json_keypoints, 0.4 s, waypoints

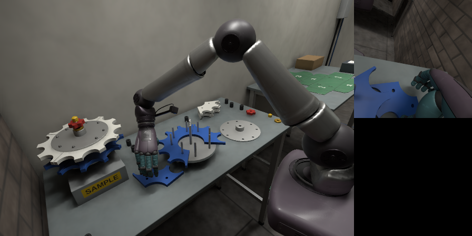R 511 193 915, 0 0 -100, -65 76 0, 66, tips 15 6 124, 21 87 125, 4 87 125, -12 88 122, -27 88 110. Base. Camera 112 516 1374, 57 -67 -48, -79 -61 -8
{"arm": {"points": [511.4, 193.0, 1034.8, 539.5, 160.5, 914.7, 483.1, 225.7, 914.8], "thumb": [15.0, 6.1, 124.0], "index": [21.0, 87.3, 125.3], "middle": [4.0, 87.4, 125.4], "ring": [-12.4, 87.6, 121.7], "little": [-26.8, 87.8, 109.6]}, "base": [0.0, 0.0, 0.000]}

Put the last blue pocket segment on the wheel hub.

{"arm": {"points": [508.0, 192.4, 987.3, 536.9, 160.4, 867.4, 478.9, 223.8, 867.2], "thumb": [15.1, 6.2, 124.0], "index": [20.9, 86.9, 125.2], "middle": [4.0, 87.3, 125.4], "ring": [-12.4, 87.7, 121.7], "little": [-27.2, 90.0, 108.8]}, "base": [-0.1, -0.1, 0.000]}
